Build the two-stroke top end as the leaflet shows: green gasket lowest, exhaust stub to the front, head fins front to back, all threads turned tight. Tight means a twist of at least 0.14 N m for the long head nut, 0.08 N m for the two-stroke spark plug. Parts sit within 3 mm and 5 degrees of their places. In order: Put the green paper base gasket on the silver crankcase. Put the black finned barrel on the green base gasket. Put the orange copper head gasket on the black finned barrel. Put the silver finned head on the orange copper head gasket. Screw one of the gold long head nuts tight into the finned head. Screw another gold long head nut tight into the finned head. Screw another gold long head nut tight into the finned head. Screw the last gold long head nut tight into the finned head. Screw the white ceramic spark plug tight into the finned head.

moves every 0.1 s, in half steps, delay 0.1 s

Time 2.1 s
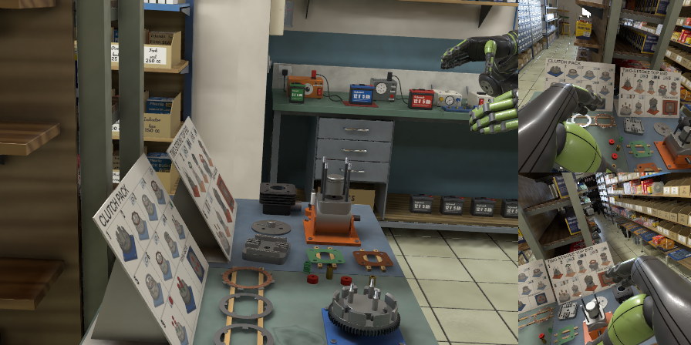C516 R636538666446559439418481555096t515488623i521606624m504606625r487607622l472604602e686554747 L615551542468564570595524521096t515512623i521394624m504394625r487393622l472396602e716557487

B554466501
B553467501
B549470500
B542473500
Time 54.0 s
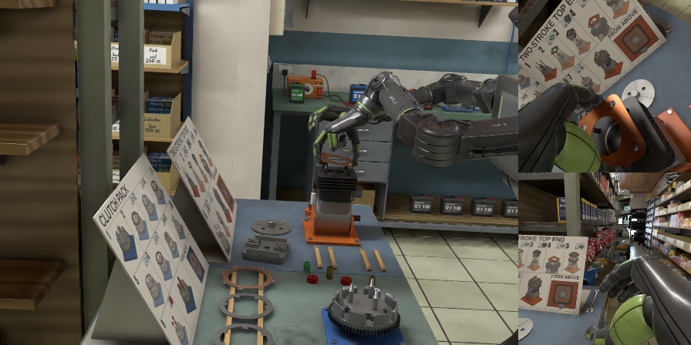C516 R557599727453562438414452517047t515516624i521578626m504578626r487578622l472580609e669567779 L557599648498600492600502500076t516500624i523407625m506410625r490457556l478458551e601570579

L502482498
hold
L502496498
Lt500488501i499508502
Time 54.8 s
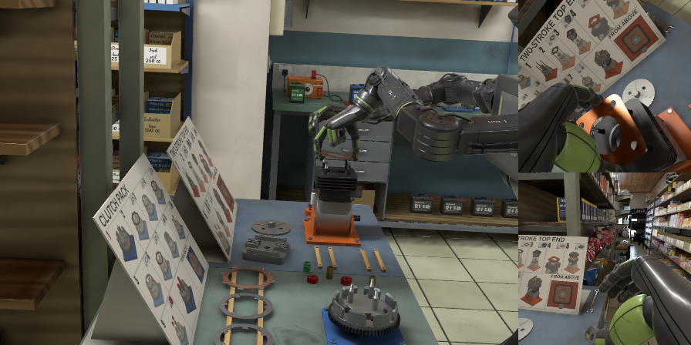C516 R557599727453562438414452517047t515516624i521578626m504578626r487578622l472580609e669567779 L558597648503600492600497500076t515498625i523405625m506410625r490457556l478458551e601567580

L504498498500500480500
L504496498500500488500
Lt501489500i500510501
hold
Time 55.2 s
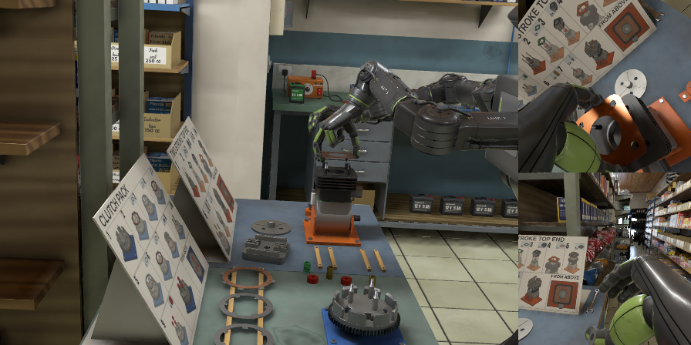C516 R556599727453562438414452517047t515516624i521578626m504578626r487578622l472580609e669567779 L558597649514599491599486501076t515498625i523405625m506410625r490457556l478458551e601564582

hold
L502500496506500500500
L500504496512498500500
L500510496510498502500
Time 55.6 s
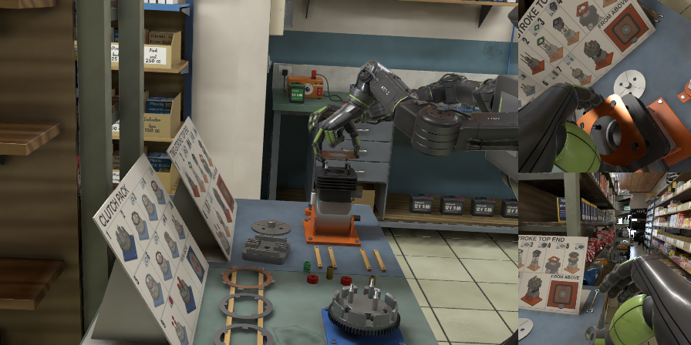C516 R557599727453562438414452517047t515516624i521578626m504578626r487578622l472580609e669567779 L558597649515599494599485500076t515499624i524406625m506410625r490457556l478458551e601565581

L502512496506498502500
L502510498
L500506498
L502502496t502488501i499508501
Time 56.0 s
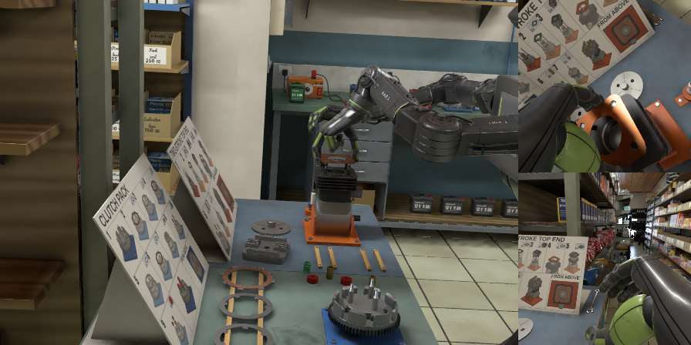C516 R557599727453562438414452517047t515516624i521578626m504578626r487578622l472580609e669567779 L558599649514599498599486501076t515499624i524406625m506410625r490457556l478458551e601567579

L504500496
L506500498
hold
L504500500
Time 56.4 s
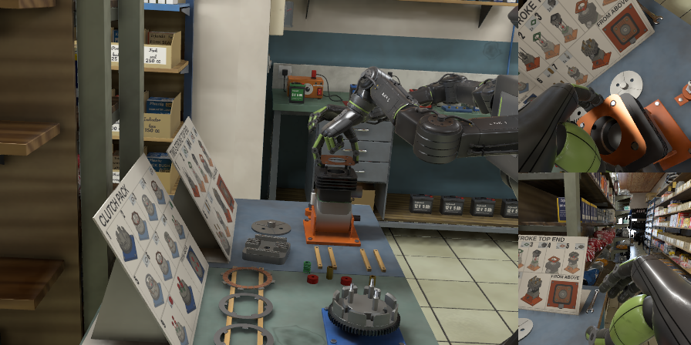C516 R557599727453562438414452517047t515516624i521578626m504578626r487578622l472580609e669567779 L558600648514599498599486501076t515499625i524406625m506410625r490457556l478458551e601568579

L502500502
L500500500
L498498496
L500498496
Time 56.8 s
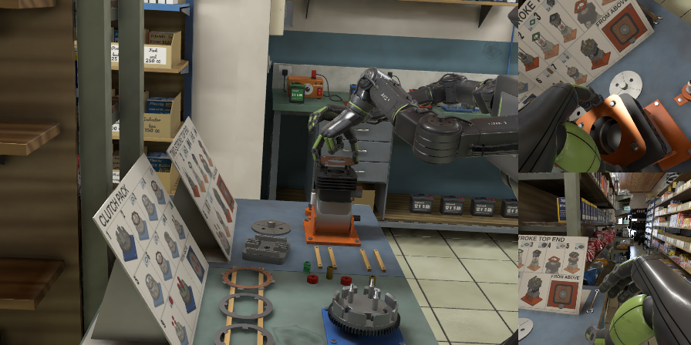C516 R557599727453562438414452517047t515516624i521578626m504578626r487578622l472580609e669567779 L558601649514599498599486501076t515499625i524406625m506411625r490457556l478458551e601568579

L502500496
hold
L504500496
L506500498
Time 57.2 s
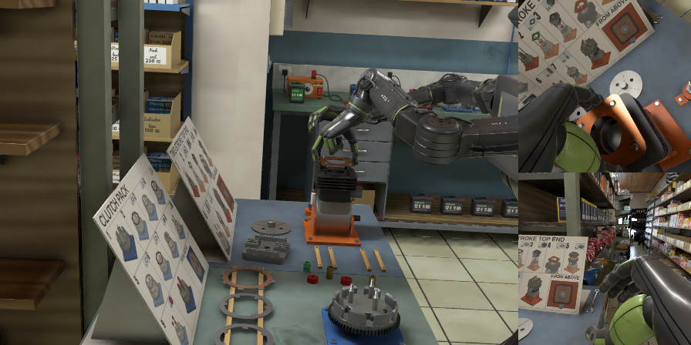C516 R557599727453562438414452517047t515516624i521578626m504578626r487578622l472580609e669567779 L558601648514599498599486501076t515499625i524406625m506411625r490457556l478458551e601568579

hold
L502498500
hold
L500498498
